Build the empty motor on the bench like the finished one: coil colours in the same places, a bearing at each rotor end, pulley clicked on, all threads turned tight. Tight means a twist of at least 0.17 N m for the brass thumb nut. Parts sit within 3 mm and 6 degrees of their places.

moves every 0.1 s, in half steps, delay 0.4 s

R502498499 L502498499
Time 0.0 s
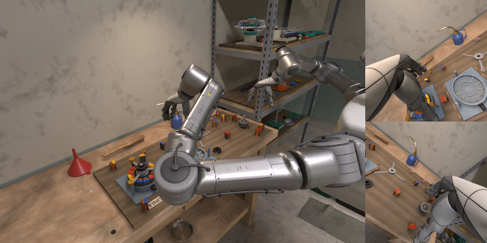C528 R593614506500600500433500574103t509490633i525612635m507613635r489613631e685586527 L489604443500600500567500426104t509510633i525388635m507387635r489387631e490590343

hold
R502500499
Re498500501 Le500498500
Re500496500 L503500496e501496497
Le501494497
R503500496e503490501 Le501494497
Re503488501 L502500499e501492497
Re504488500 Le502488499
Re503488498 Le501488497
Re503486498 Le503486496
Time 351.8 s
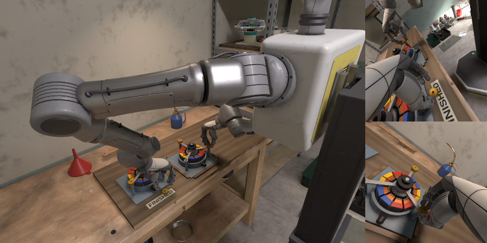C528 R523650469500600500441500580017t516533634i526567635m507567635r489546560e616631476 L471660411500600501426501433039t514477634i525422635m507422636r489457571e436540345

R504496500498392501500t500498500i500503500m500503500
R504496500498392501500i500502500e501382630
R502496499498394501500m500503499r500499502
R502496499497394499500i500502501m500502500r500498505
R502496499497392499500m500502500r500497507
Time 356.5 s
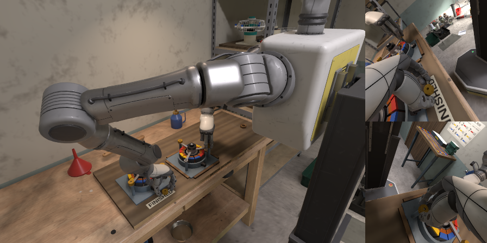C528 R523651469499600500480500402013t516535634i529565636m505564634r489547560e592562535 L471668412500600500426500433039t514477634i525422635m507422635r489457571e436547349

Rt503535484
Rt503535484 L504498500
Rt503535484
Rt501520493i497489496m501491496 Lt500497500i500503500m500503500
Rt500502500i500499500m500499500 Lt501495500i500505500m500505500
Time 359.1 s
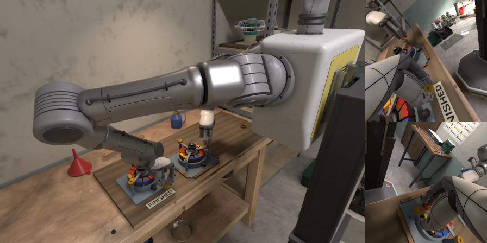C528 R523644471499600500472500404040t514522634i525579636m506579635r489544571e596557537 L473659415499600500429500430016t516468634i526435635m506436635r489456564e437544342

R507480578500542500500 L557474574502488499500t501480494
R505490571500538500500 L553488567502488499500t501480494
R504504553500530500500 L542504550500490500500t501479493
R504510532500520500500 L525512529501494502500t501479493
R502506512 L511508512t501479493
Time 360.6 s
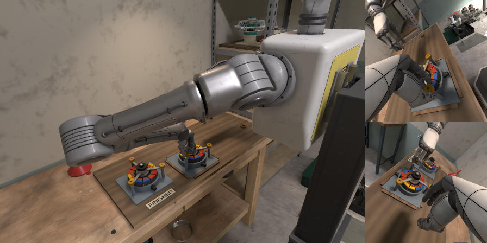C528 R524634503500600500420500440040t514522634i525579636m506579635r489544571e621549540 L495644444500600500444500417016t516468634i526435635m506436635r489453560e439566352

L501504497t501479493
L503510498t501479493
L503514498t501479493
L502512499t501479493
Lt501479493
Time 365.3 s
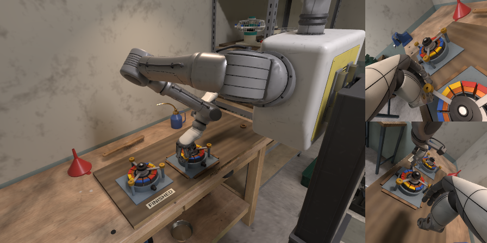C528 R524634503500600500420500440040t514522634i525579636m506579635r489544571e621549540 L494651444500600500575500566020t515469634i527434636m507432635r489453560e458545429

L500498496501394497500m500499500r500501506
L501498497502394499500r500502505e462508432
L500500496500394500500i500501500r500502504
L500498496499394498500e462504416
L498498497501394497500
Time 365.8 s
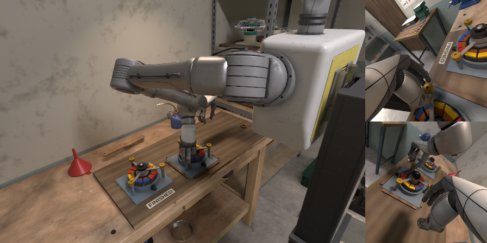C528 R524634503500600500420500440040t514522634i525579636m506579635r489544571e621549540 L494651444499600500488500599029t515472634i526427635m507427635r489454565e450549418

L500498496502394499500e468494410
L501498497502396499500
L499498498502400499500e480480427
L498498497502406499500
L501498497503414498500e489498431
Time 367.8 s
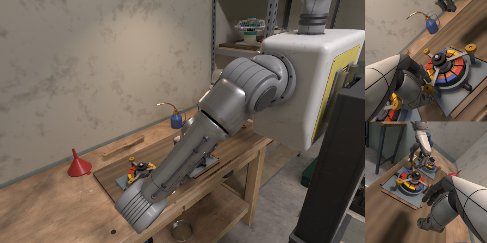C528 R524634503500600500420500440040t514522634i525579636m506579635r489544571e621549540 L494651444501600500555500416028t515472634i526428636m507427635r489457571e469612343

hold
hold
L499500498
hold
hold
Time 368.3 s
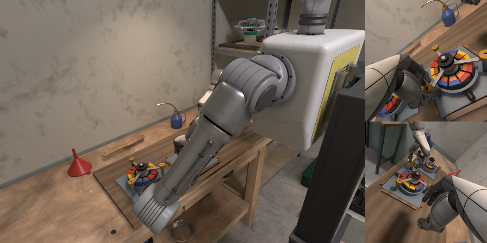C528 R524634503500600500420500440040t514522634i525579636m506579635r489544571e621549540 L494651444500600500568500427028t515472634i526428636m507427635r489457571e475617346

Li500501500
L501498497500506500500t501497500i500504500m500503500
L503496496500512500500t501495500i500505500m500504500
L503496496500518500500i500505500m500504500
L502498499500526500500t500499500i500505500m500504500
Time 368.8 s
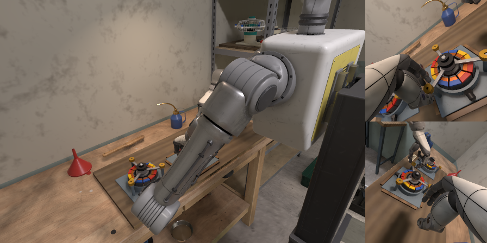C528 R524634503500600500420500440040t514522634i525579636m506579635r489544571e621549540 L494651444500600500568500427028t515472634i526428636m507427635r489457571e474617346

L502500499500558500500t500501500i500501500m500504501e436434476
L502500499500592500500t500499500i500502499m500499500
L500498496502610499500t501491498i499504499m500502499r500500499
L500498496501614497500t501485496i499507498m500505497r500500497
L501496497501610497500t501483495i498509497m499508497e402350550
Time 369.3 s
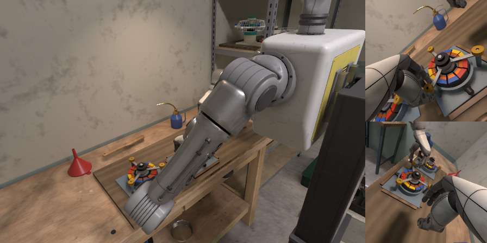C528 R524634503500600500420500440040t514522634i525579636m506579635r489544571e621549540 L494651444500600500553500415020t515469634i526433636m507432635r489457571e471613344

L500496500501606497500t501484496r500500497
L500496500498596497500t501484495i499509497m500509496r500500497
L500494500498586497500t501484495m500508497r500500497
L500496500499580498500t501484495r500499497
L497496499500576500500t501483495r500499497e492386642
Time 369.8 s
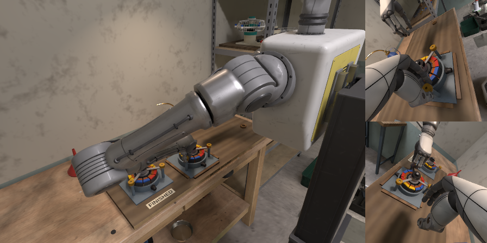C528 R524634503500600500420500440040t514522634i525579636m506579635r489544571e621549540 L495651443498600500458499409017t516467634i525435635m506432635r489457568e446581345

L498494501498572501500t501483495i498507498r500499497e504450598
L500494500498576501500t500485495i498509497r500499497
L502496499497590499500t500485496
L503496501497606499500t500485496i498510497r500499498
L503494501498612501500t500485495r500499499e530516600
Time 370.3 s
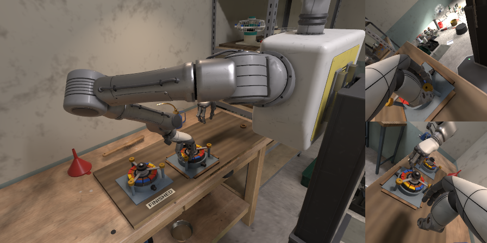C528 R524634503500600500420500440040t514522634i525579636m506579635r489544571e621549540 L494651443499600501407500463016t516466634i527434635m506432635r489455563e435546376

L504496500498614501500t500485495
L504496500497614502500t500484495i498509497e541504603
L504494500497614504500t500484495
L503496498499612503500t500483495m500507497e544492588
L503496498499614503500t500483495
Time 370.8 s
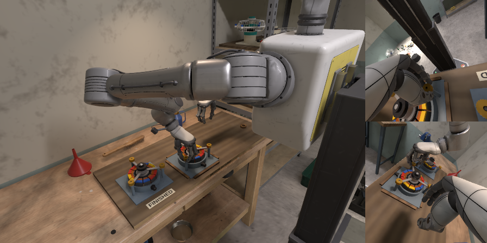C528 R524634503500600500420500440040t514522634i525579636m506579635r489544571e621549540 L494651443500600501413500549017t516466634i526435636m506432635r489454560e439549395

L503496498499614503500t500483495
L503496498499614503500t500483495e540488560
L503494496499614503500t500483495
L503494496499614503500t500483495
L503496496499612503500t500483495
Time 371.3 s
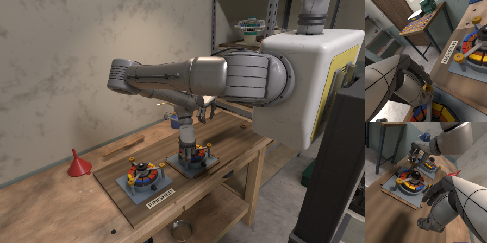C528 R524634503500600500420500440040t514522634i525579636m506579635r489544571e621549540 L494651444500600501498499600017t516467634i526435635m506433635r489454560e449548417

L503496496501606502500t500483494
L502494495500568500500t500483494
L502494495500526500500t500483495
Lt499483495
Lt499484495
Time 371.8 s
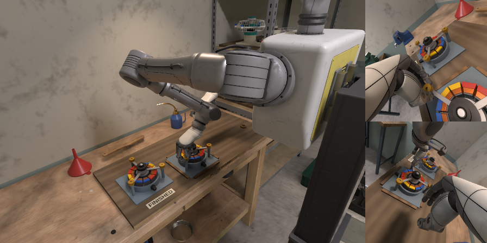C528 R524634503500600500420500440040t514522634i525579636m506579635r489544571e621549540 L494651444500600500584500554017t516467634i526435635m506433635r489454560e458545429

L502496495501498502500t499488496i499507497m500505498
L502496495501490502500t500496499i500502499m500502499
L500496496500476500500t500501500i500499500m500499500
L500496496500444500500
L500496496500412500500i499499500m500499500
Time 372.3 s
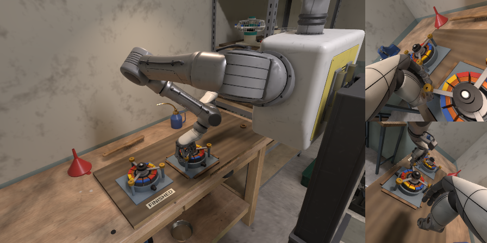C528 R524634504500600500420500440040t514522634i525579636m506579635r489544571e621549540 L494651444500600500593500536017t516467634i526435635m506433635r489454560e459543431

L501498497500394500500t500500499i499499500m500499500
L499500498500392500500t500502500i500497500m500497500
L499500498500392500500t499503500i500496500m500497500
L501498497502392499500i500497500m500497500e466510450
L501498497502392499500t500501500i500497500r500502504
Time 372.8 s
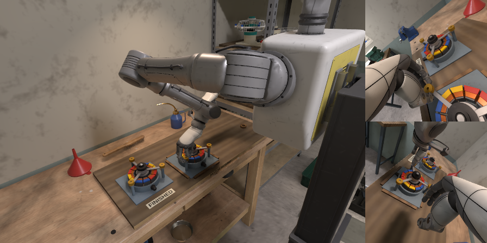C528 R525634503500600500420500440040t514522634i525579636m506579635r489544571e621549540 L494650444500600500565500576021t515469634i526433636m506432635r489454560e457545429

L499498498499392498500t500499500r500501506
L498498497501392497500t500499500r500501506e461508426
L498500497502392499500r500501506
L498500497502392499500r500501505e464500415
L500500496502392499500
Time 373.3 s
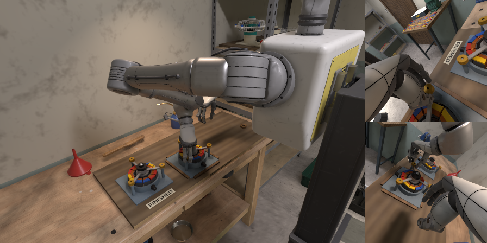C528 R524634503500600500420500440040t514522634i525579636m506579635r489544571e621549540 L494650444499600500472499596028t515472634i526428636m506428635r489455562e449549417

L499498498502392499500r500500502
L501498497502396499500e478490414
L498500497502406499500
L500500496502418499500
L503500496502424499500
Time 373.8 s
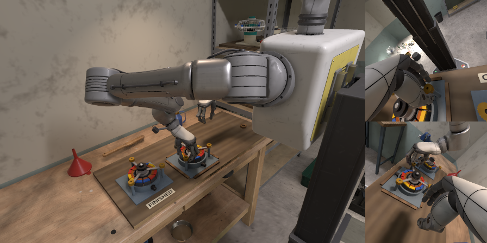C528 R524634503500600500420500440040t514522634i525579636m506579635r489544571e621549540 L494651444499600500404499528027t515471634i526427636m506428635r489456570e439549395

L508498498503426498500e501568394
L509498495504426500500e516614368
L503500494503420501500e536632370
L503500496503408501500
L502500499504400503500
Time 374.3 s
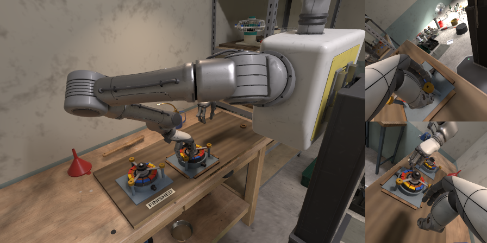C528 R524634503500600500420500440040t514522634i525579636m506579635r489544571e621549540 L494651444500600499413499450027t515471634i526427636m506428635r489456571e435547376

L502498499504394503500
L500498500504390503500
L503500501502390503500e602638494
L503500501502390503500
L503498501500390504500
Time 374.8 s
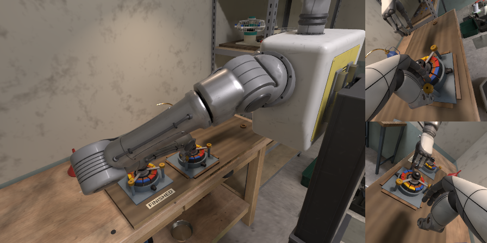C528 R524634503500600500420500440040t514522634i525579636m506579635r489544571e621549540 L494651443501600499477499403027t515471634i526427636m506428635r489456571e445580345

L503496498500404504500e603598562
L503496498500444504500
hold
L501500497499496503500
hold
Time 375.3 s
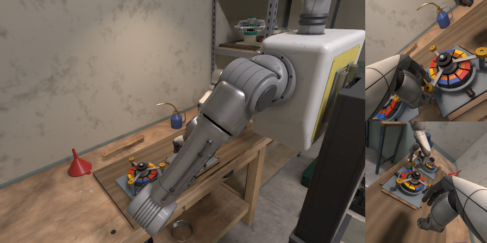C528 R524634503500600500420500440040t514522634i525579636m506579635r489544571e621549540 L494651444502600500569499427027t515471634i526427636m506428635r489456571e472614344

hold
L502496499500506500500t500498500i500503500m500502500
L503496501500512500500t501495500i500506500m500505500
L502498499500518500500i500506500
L501500497500528500500t501496500i500506500m500505500
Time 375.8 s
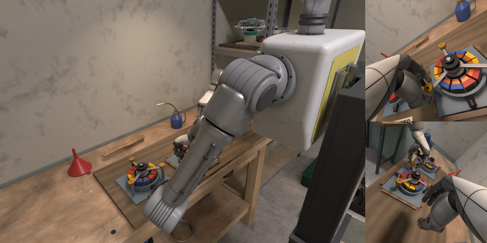C528 R524634503500600500420500440040t514522634i525579636m506579635r489544571e621549540 L494651443500600500580500440027t515471634i526427636m506428635r489456571e480621349

L499498498500558500500t500499500i500501500m500501500e433440466
L499498498500588500500t500493498i499503498m500503498r500500499
L501500497500604500500t501486496i498506498m500505498r500500497e393382463
L501498497501608497500t502482494i498508497m500507497
L501496497501608497500t501483495r500500497
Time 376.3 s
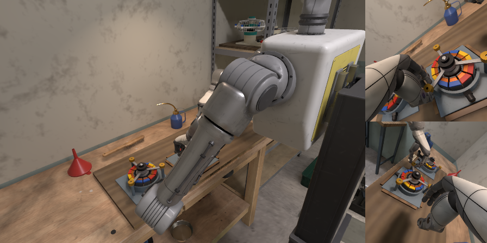C528 R524634503500600500420500440040t514522634i525579636m506579635r489544571e621549540 L494651444500600500567500426019t515468634i526433636m506433636r489456571e476618347

L502498499501606497500t501483495i499509497m500508497r500500497
L502498499501604497500t501484495r500500497e413348578
L502496499500600496500t501483495i499508498r500500497
L500496500498588497500t501483495i499507498r500499497
L500496500499580498500t501483495r500499497e470366640
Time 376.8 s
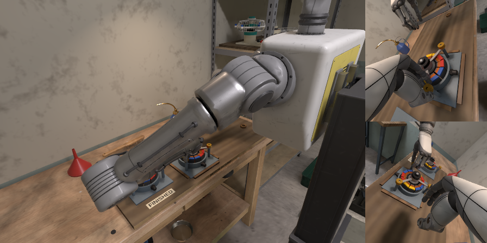C528 R524634503500600500420500440040t514522634i525579636m506579635r489544571e621549540 L494651444498600500478499402017t516466634i525434635m506433635r489456568e451589342

L500498500498576501500t501483495r500499497e491394636
L498498501498578501500t501483495e504454603
L500496500497584499500t501484495r500499498
L503496498497594499500t501485495i498509497
L503496501497602499500t501484495r500499499
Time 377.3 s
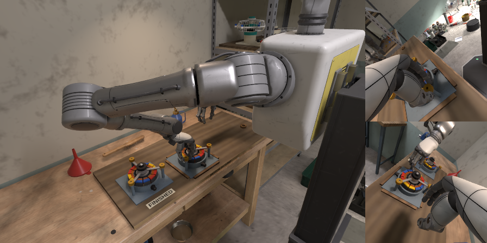C528 R524634503500600500420500440040t514522634i525579636m506579635r489544571e621549540 L494651444499600501413500451017t516466634i526434635m507433635r489455563e435552368

L504496500498608501500t501484495e528514596
L504496500498608501500t501484495
L504496500498608501500t501484495e539504599
L503496498498608501500t501484495
L503496498499608503500t501484495e544496588
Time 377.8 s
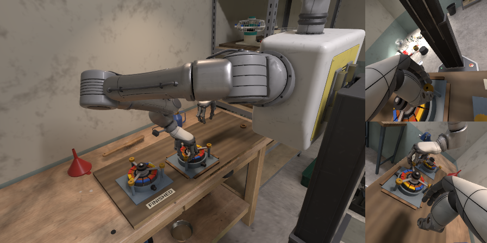C528 R524634503500600500420500440040t514522634i525579636m506579635r489544571e621549540 L494651444500600501405500532017t516466634i526434635m507433635r489454560e438549390

L503496498499608503500t501484495
L503496498499608503500t501484495e545492573
L503496498499608503500t501484495
L503496496499610503500t501484495
L503496496499610503500t501484495
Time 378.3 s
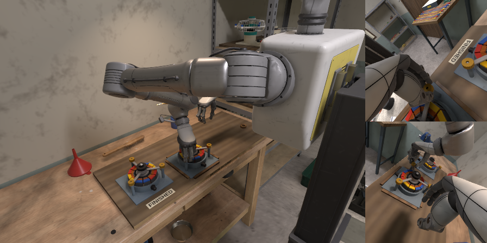C528 R524634503500600500420500440040t514522634i525579636m506579635r489544571e621549540 L494651444501600501474499597017t516466634i526434635m507433635r489454560e447549412

L503496496501608502500t501484495e527482536
L503496496501608502500t500484495
L503496496501584502500t500484495
L503496496501542502500t500484495
Lt500484495
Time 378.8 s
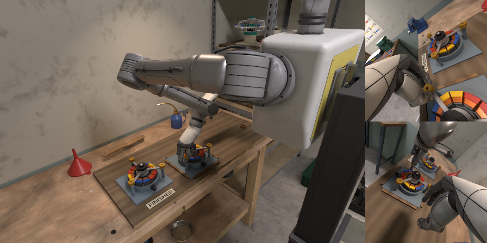C528 R524634503500600500420500440040t514522634i525579636m506579635r489544571e621549540 L494651444500600500567500575017t516466634i526434635m507433635r489454560e456547426

L501496497500502500500t500484495
Lt500484495
Lt500484495
L500496496500496500500t500492498i499504499m500504499
L500496496500486500500t500501500i500501500m500501500
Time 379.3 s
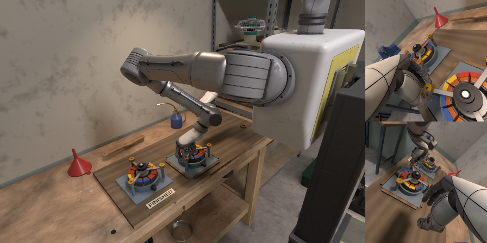C528 R524634503500600500420500440040t514522634i525579636m506579635r489544571e621549540 L494651444500600500593500536017t516466634i526434635m507433635r489454560e459544431

L501496497500460500500i500499500m500499500
L501498497502428499500
L501498497502404499500t500500499i500499500m500499500
L501498497500396500500t500501500i500499500m500499500
L501500497500396500500t500503500i500496500m500497500
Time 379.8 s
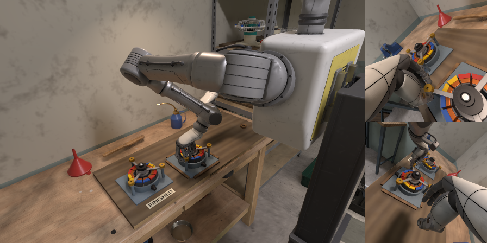C528 R524634503500600500420500440040t514522634i525579636m506579635r489544571e621549540 L494650444500600500590500543019t515468634i526433636m507433636r489454560e459544430

L499500498500396500500
L498498497499396498500t500501500e468514451
L500498496501396497500r500502505
L499498498502396499500m500499500
L498500497502398499500r500501507e464506431
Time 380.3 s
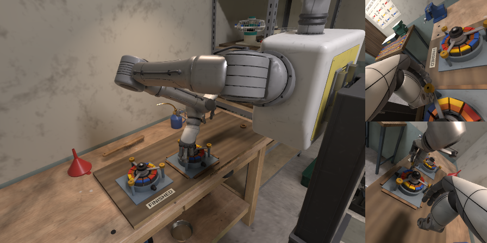C528 R524634503500600500420500440040t514522634i525579636m506579635r489544571e621549540 L494650444499600501524500597025t515470634i526429636m507429636r489454560e454548424

L498500497501398497500r500501506
L500500496501396497500r500501505
L500500496502396499500r500501503e468498410
L500500496503396501500t500501501
L499498498502400499500r500500501e479484420
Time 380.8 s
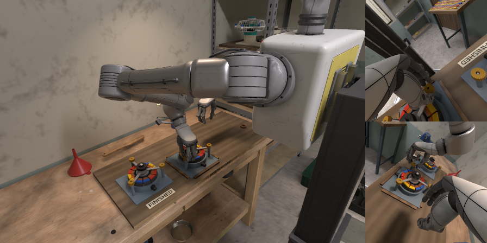C528 R524634503500600500420500440040t514522634i525579636m506579635r489544571e621549540 L494650444499600500434499575027t515471634i526428636m507428636r489456567e444550408

L500500496502406499500
L499500498503414501500
L505500497504420500500e494538407
L509498495503422498500e506592375
L507498492503420498500e525622363
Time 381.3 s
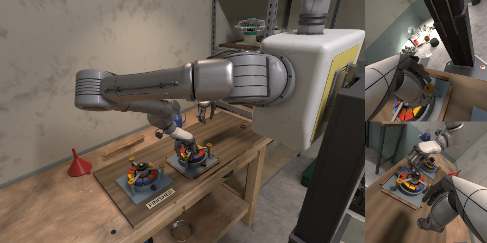C528 R524634503500600500420500440040t514522634i525579636m506579635r489544571e621549540 L494650444499600499401499490028t515471635i526428636m507428636r489457571e436548385

L503498494503412501500e546636372
L503500496504402503500
L503500501505398504500
L503498501505396504500
L503498501504394503500e595632477
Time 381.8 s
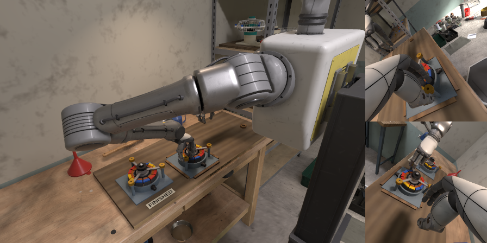C528 R524634503500600500420500440040t514522634i525579636m506579635r489544571e621549540 L494650444501600498435499424028t515471635i526428636m507428636r489457571e437561359

L503498501502394503500
L503498501502394503500
L504496500500410504500
L505496497500450504500
hold
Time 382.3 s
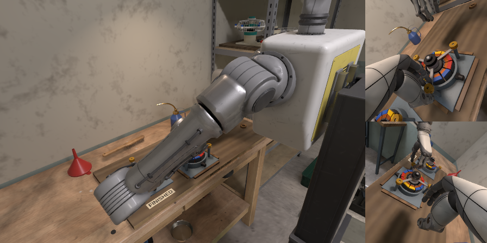C528 R524634503500600500420500440040t514522634i525579636m506579635r489544571e621549540 L494651444502600499524499403028t515471635i526428636m507428636r489457571e457597340

hold
hold
L502500499500506500500t501495500i499504500m500504500e486490503
L503500501500512500500t501493500i499506500m500506500
L500498500501518502500t501493500i500506500m500506500
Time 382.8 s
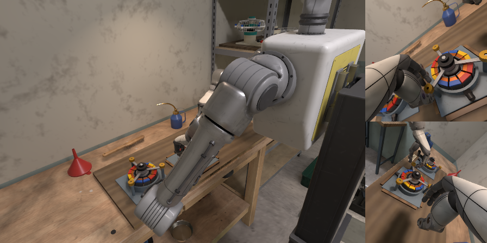C528 R524634503500600500420500440040t514522634i525579636m506579635r489544571e621549540 L494650444500600500568500427028t515471635i526428636m507428636r489457571e476617345

L501498497501528502500t501497499i500501499m500501499
L501500497500560500500t501490497i500503499m500503498r500500499
L500500500499594498500t502484495i499506498m500506497r500500497
L499498498499610498500t502481494i499508498m500508497e390366488
L499496498501612497500t502481494i499506498r500500497
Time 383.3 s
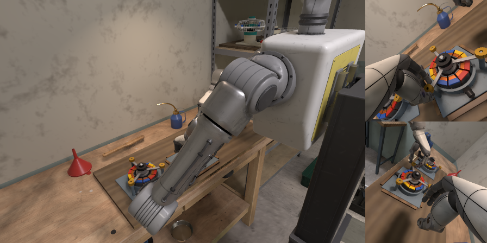C528 R524634503500600500420500440040t514522634i525579636m506579635r489544571e621549540 L494651444499600500560501420020t515468636i526433636m507432636r489457571e473615344

L500496500501610497500t502482494r500500497
L503496501501606497500t501482494r500500497
L503496501501598497500t501482494r500500497
L501496502501590497500t501482494r500499497e446348637
L501496502499584498500t501482494r500499497
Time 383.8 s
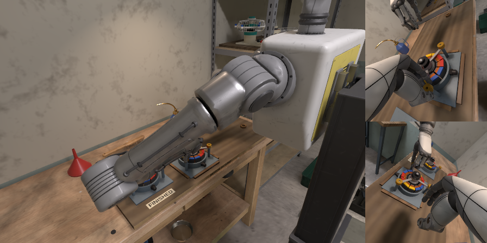C528 R524634503500600500420500440040t514522634i525579636m506579635r489544571e621549540 L494651443499600499477499403016t516466634i526434635m507433635r489457568e451589342

L498496501498578501500t501482494r500499497e490388643
L499496503498574501500t501482494r500499498e504458594
L503496501497580499500t501484495i498508497
L504496500497594499500t501484495r500498499
L504496500497608499500t501484495i498508498
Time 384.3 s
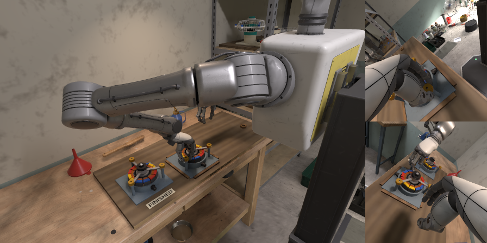C528 R524634503500600500420500440040t514522634i525579636m506579635r489544571e621549540 L494651443499600501412500453016t516465634i526433635m507432635r489456563e435552370

L504496500498614501500t501484495e531516602
L504496500498614501500t501483495
L504496500498614501500t501483495m499508497
L504496500499614503500t501483495e544500597
L503496498499614503500t501483495
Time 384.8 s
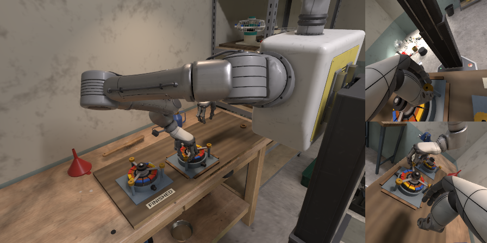C528 R524634503500600500420500440040t514522634i525579636m506579635r489544571e621549540 L494651444500600501406500534017t516465634i525433635m507432635r489453560e438550390

L505496497499614503500t501483495e544488579
L505496497499612503500t501483495
L503496498499614503500t501483495
L503496496499614503500t501483495e534482550
L503496496499614503500t501483495
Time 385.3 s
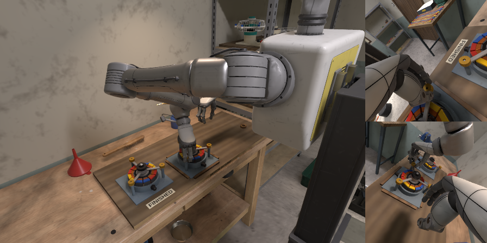C528 R524634503500600500420500440040t514522634i525579636m506579635r489544571e621549540 L494651444501600501482499598017t516466634i525434635m506433635r489453560e447550414

L503496496499614503500t501483494
L503496496501600502500t500483494
L502496495500558500500t500483495
Lt500483495
Lt500483495
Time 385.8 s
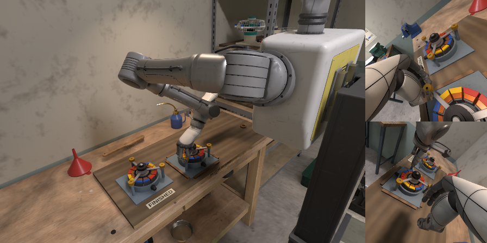C528 R525634503500600500420500440040t514522634i525579636m506579635r489544571e621548540 L494651444500600500575500566017t516466634i525434635m506433635r489453560e457546428

Lt500483494
L502496495501498502500t500489497i499505498m500505498
L500496496501490502500t500497500i500501500m500501500
L500496496500470500500t500501500i500499500m500499500
L500496496502436499500
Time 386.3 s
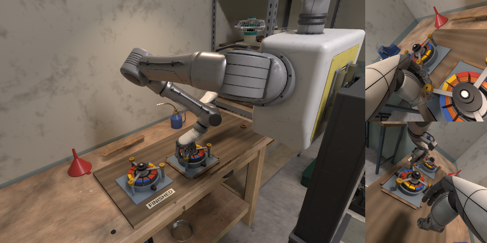C528 R524634503500600500420500440040t514522634i525579636m506579635r489544571e621549540 L494651444500600500593500536017t516466634i525434635m506433635r489453560e459544430

L501498497502408499500t500500499i500499500m500499500
L501498497500396500500t500500499i500499500m500499500
L501500497499394498500t500503500i500496500m500496500
L499500498499394498500t499504500i499496500m500497500
L499498498500394500500
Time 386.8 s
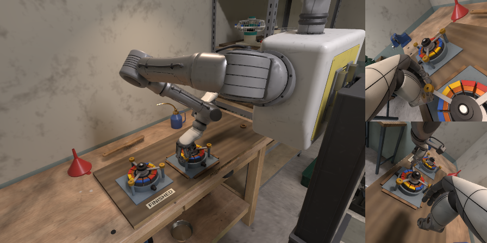C528 R524634503500600500420500440040t514522634i525579636m506579635r489544571e621549540 L494650444500600501576500564021t515469635i525432636m506432635r489453560e458545429

L500498496500394500500t500501500i500499500r500502505e464510442
L500500496502394499500
L499500498501394497500t500499500m501499500r500501506e462506427
L499500498501394497500r500501506
L499498498502394499500r500501505
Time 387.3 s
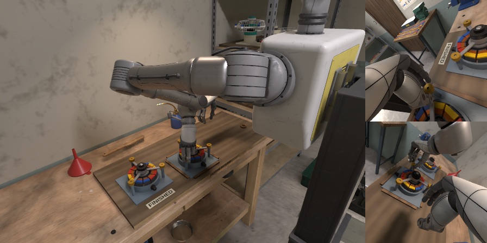C528 R524634503500600500420500440040t514522634i525579636m506579635r489544571e621549540 L494650444499600500489500599028t515472634i525428636m506428635r489453561e450550419

L500500496502392499500e467498408
L500500496502392499500
L500500496502396499500r500500501
L500500496503404501500e483486425
L501500497503412501500e488494429
